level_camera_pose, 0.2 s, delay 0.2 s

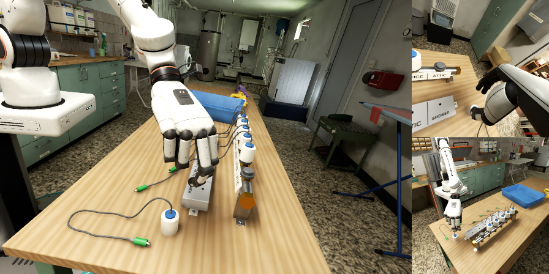R -8 261 386, 1 100 0, 62 0 -78, 53, tips 21 29 176, 34 103 178, 8 103 178, -14 57 93, -30 55 84. Base. Camera 421, 5 42 91, 99 -12 0
R498565347501600500562500422053t500500500i500500500m500500500r500500500l500500500 B500500500

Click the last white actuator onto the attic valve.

R490574339500600499562499422053
